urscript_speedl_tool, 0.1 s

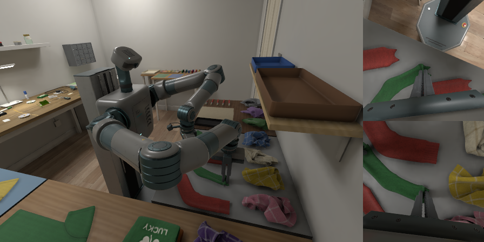R 167 602 574, 0 100 0, 96 0 -28, 7. L 5 602 734, 0 100 -1, -26 1 97, 3. Camera 1377, -2 46 89, 100 5 0

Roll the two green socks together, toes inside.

speedl(in_tool([0.001, -0.010, -0.039, 0.00, 0.00, 0.00]), a=5) # right
rq_move(239) # right
speedl(in_tool([0.002, -0.008, -0.039, 0.00, 0.00, 0.00]), a=5) # left
rq_move(253) # left
